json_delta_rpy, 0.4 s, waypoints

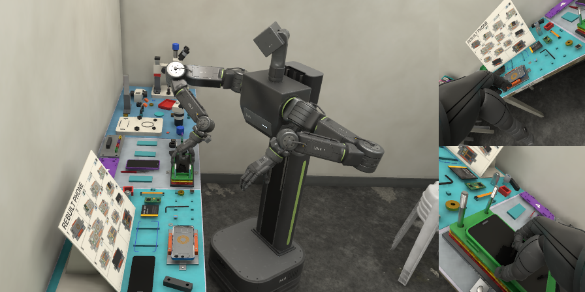R 417 -118 54, 6 15 -99, 95 -31 1, 43, tips 13 5 104, 17 29 61, 3 91 107, -11 87 103, -16 28 52. L 386 323 206, 0 0 -100, -97 26 0, 81, tips 13 10 103, 18 -89 104, 3 -90 105, -11 -90 102, -24 -88 86. Base. Camera 1209 1214 1016, -52 -71 -48, -83 56 7

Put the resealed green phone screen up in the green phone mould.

{"right": {"position": {"x": -0.5, "y": -0.1, "z": 0.5}, "rotation": {"roll": 0.0, "pitch": -0.1, "yaw": 0.0}, "grip": 0.63, "thumb": {"thumb_x": -4.0, "thumb_y": -3.0, "thumb_z": 1.0}, "index": {"index_x": 0.0, "index_y": 0.0, "index_z": -0.1}, "middle": {"middle_x": 0.0, "middle_y": 8.0, "middle_z": -2.0}, "ring": {"ring_x": -1.0, "ring_y": 8.0, "ring_z": -2.0}}, "left": {"position": {"x": -0.2, "y": -0.1, "z": 0.1}}, "base": {"forward": 0.0, "left": -0.1, "turn_left": 0.0}}
